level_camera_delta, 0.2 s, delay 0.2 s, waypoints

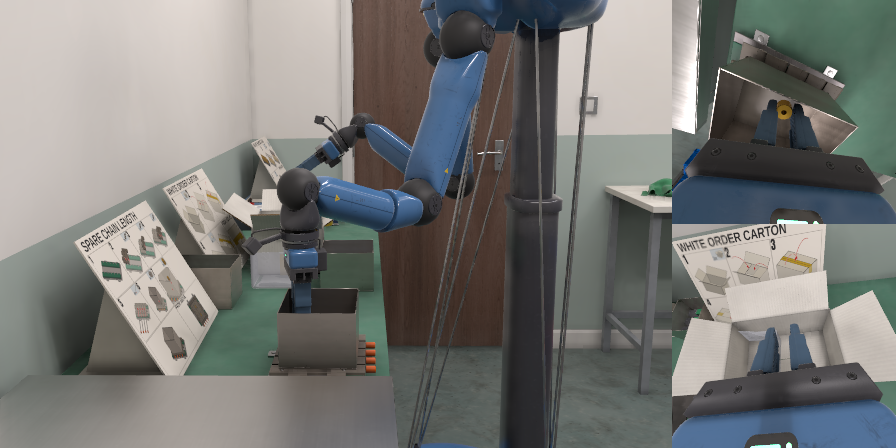R -108 245 2041, -82 57 -6, -7 0 100, 19. L -68 401 1211, 0 100 0, -18 0 98, 21. Base. Camera 512, 0 19 98, 100 1 0

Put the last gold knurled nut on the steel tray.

R500500499500500500500 L499520500499500501479 B500500500
